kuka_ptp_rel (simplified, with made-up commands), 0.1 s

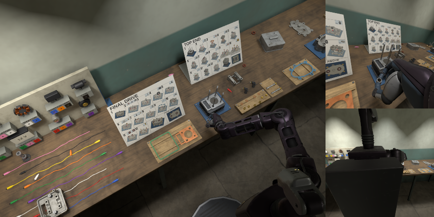R joints 69 40 -106 98 17 -68 147, 566 -154 140, 39 30 -87, 64 -76 3, 3, tips 15 27 91, 15 47 92, 6 37 53, -9 36 47, -18 35 43. Torso joints 794. Base. Camera 148 315 1407, 43 -20 -88, -51 -86 -5

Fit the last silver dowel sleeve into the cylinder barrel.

PTP_REL {A1 1.14, A2 0.72, A3 1.14, A4 -0.74, A5 2.02, A6 -0.76, A7 -1.11}
GRIP(0.0)
